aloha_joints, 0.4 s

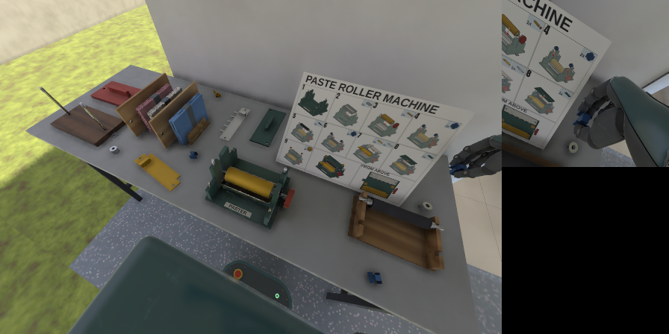R joints 120 78 -118 105 -94 53 -148, 543 -331 184, 0 17 -99, 100 -1 0, 17, tips 15 31 124, 21 63 125, 4 63 125, -13 57 121, -28 60 110. Torso joints 637. Base. Head 25 57. Camera 115 27 547, 50 24 -84, 43 -90 0
[2.099, 1.366, -2.066, 1.832, -1.640, 0.926, -2.577, 0.18, 0.015, 0.031, 0.124, 0.021, 0.063, 0.125, 0.004, 0.063, 0.125, -0.013, 0.057, 0.121, -0.028, 0.060, 0.110, 0.637, 0.000, 0.000, 0.000, 0.440, 0.989]

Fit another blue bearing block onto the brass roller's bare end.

[2.096, 1.365, -2.066, 1.828, -1.638, 0.923, -2.581, 0.03, 0.015, 0.034, 0.123, 0.021, 0.060, 0.125, 0.004, 0.062, 0.125, -0.013, 0.058, 0.121, -0.028, 0.059, 0.110, 0.637, -0.069, 0.080, 0.000, 0.440, 0.989]
